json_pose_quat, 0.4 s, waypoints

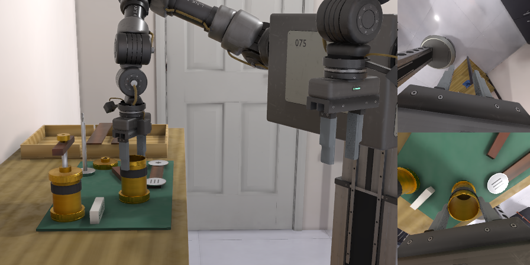R 420 -352 108, 0 0 -100, -87 -50 0, 65. L 370 271 265, 0 0 -100, 100 -3 0, 43. Base. Camera 1000 803 483, -55 -81 -23, -83 56 0
{"right": {"position": [0.420, -0.352, 0.108], "rotation": [0.001, 0.866, -0.500, 0.000], "gripper": 0.065}, "left": {"position": [0.370, 0.271, 0.265], "rotation": [0.000, 0.718, 0.696, 0.002], "gripper": 0.043}, "base": [0.000, 0.000, 0.000]}

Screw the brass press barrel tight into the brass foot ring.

{"right": {"position": [0.420, -0.352, 0.104], "rotation": [0.001, 0.530, -0.848, -0.001], "gripper": 0.052}, "left": {"position": [0.371, 0.270, 0.265], "rotation": [-0.001, 0.718, 0.696, 0.002]}}
